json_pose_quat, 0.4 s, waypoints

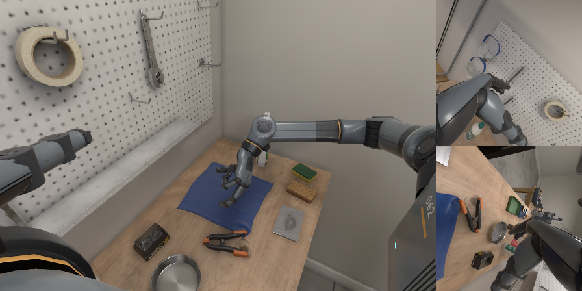R 534 -187 1114, 71 34 -62, -61 75 -28, 96, tips 17 -13 122, 29 106 123, 6 107 125, -13 40 67. L 487 237 1542, 70 -67 -25, -66 -74 13, 96, tips 17 13 122, 29 -106 124, 6 -107 125, -18 -107 121. Camera 272 264 1655, 42 -69 -59, -86 -51 -2
{"right": {"position": [0.534, -0.187, 1.114], "rotation": [0.436, -0.356, 0.826, 0.020], "gripper": 0.096, "thumb": [0.017, -0.013, 0.122], "index": [0.029, 0.106, 0.123], "middle": [0.006, 0.107, 0.125], "ring": [-0.013, 0.040, 0.067]}, "left": {"position": [0.487, 0.237, 1.542], "rotation": [0.266, 0.752, -0.242, 0.552], "gripper": 0.096, "thumb": [0.017, 0.013, 0.122], "index": [0.029, -0.106, 0.124], "middle": [0.006, -0.107, 0.125], "ring": [-0.018, -0.107, 0.121]}}

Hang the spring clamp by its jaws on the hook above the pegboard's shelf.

{"right": {"position": [0.492, -0.150, 0.989], "rotation": [0.255, -0.255, 0.931, 0.054]}}
